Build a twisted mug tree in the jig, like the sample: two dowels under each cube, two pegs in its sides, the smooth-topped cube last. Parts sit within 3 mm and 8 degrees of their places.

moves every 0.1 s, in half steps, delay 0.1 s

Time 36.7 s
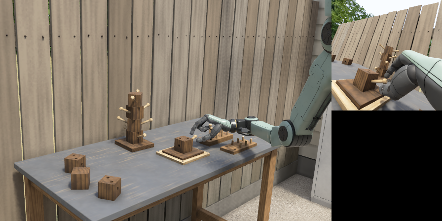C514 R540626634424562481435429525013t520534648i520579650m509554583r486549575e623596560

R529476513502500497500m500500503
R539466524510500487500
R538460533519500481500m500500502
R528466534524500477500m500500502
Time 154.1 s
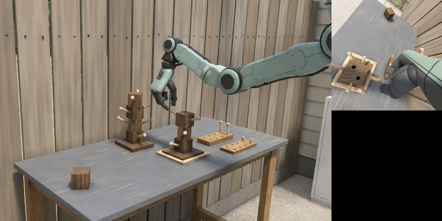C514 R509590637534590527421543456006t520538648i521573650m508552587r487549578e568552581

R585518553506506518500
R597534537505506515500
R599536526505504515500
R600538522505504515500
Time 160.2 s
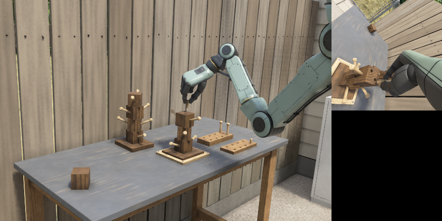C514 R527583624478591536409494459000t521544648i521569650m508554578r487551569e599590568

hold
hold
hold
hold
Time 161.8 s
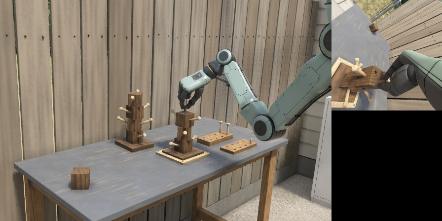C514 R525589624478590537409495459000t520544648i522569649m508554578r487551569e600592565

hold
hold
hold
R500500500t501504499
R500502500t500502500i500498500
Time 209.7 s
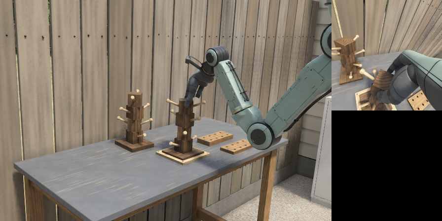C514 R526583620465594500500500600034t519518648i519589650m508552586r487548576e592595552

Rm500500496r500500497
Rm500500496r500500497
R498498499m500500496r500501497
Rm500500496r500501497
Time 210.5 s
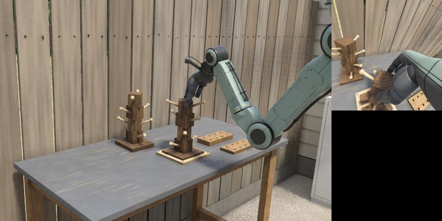C514 R526583620465594500500500600034t519518648i520589650m508553576r487550569e592595552

Rr499502499
R501498498500502500500
hold
hold
hold
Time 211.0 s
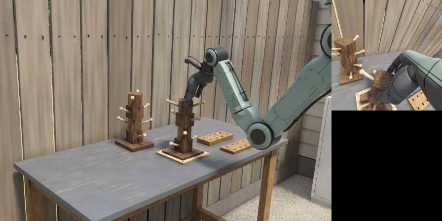C514 R526583620465594500501500600034t519518648i520589650m508554576r486552567e592595552

hold
hold
R500500500
Rt502517498i502484497
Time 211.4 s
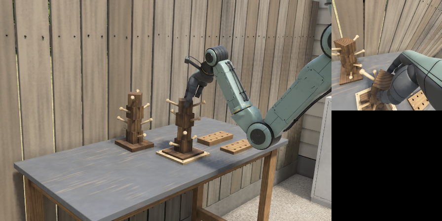C514 R526583620465594500501500600034t519518648i520589650m508554576r486552567e592595552

Rt501506499i501494499
R500502500t500499500i500501500
hold
Rt500499500
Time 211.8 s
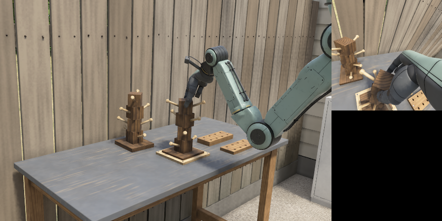C514 R526583620465594500501500600036t519517648i520590650m508554576r486552567e592595552

Ri500501500
Rt500498500i500502500
Rt500494500i500508500m500499503r500499503
Rt500492500i500510500m500499507r500499506
Rt501496500i500507500m500500507r500499506
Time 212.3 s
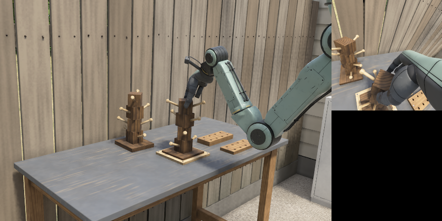C514 R526583620465594500501500600043t519512648i520597650m508553578r486551569e592595552

Rt501500500m500500507r501499506
R500498500t500504500i499498500m500500508r501498507
R501482498t500507500i500494500
R502464501t500506500i500495500r500499503
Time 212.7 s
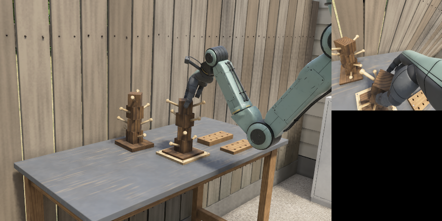C514 R526583620465594500501500600045t520512648i519600650m508552588r487549578e592595552

R507452516t500505500i500495500
R515446533t500504500i500495500
R526450554t500504500i500495500
R534458570502500501500t500504500
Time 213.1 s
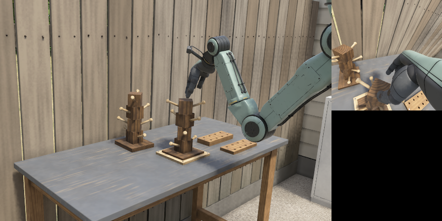C514 R528572625465594500501500600035t520518648i519593650m508552590r487549580e588590558

R533466565500500500500t500503500i500496500m500500499
R528474546t500499500i500499500m499500500
R514486523t500501500i500499500
Ri500501500
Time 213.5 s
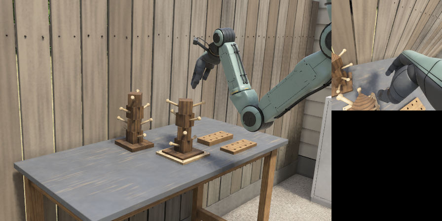C514 R535566637465594500501500600032t519520648i520589650m508552589r487549580e589584569

R498500499t500501500
hold
hold
hold
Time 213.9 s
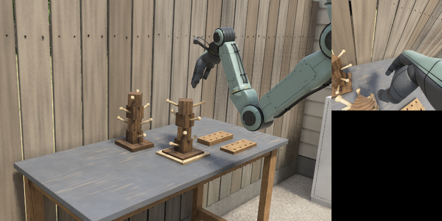C514 R534565637465594500501500600031t519521648i520590650m507552590r487549580e589584569

hold
hold
hold
hold
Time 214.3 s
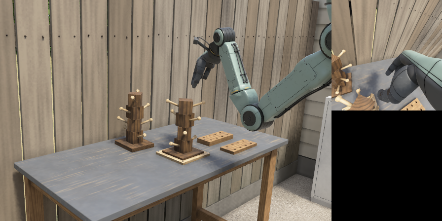C514 R534565637465594500501500600031t519521648i520590650m507552590r487549580e589584569

hold
hold
hold
hold
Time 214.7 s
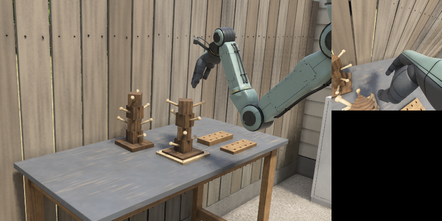C514 R534565637465594500501500600031t519521648i520590650m507552590r487549580e589584569

done
